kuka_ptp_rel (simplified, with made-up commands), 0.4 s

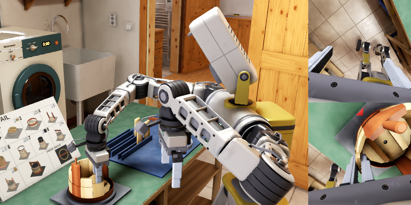R joints 97 21 -106 79 -81 78 38, 507 -87 938, 0 0 -100, 31 -95 0, 9. L joints 117 62 -82 118 -63 111 -118, 330 248 1151, 0 0 -100, 0 -100 0, 110. Torso joints 421. Base. Camera 537 1050 1638, -18 -92 -34, -98 19 2

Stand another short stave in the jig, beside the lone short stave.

R: PTP_REL {A1 -1.25, A2 -0.19, A3 -0.54, A4 -0.34, A5 -0.85, A6 -1.19, A7 -0.02}
R: GRIP(0.0)
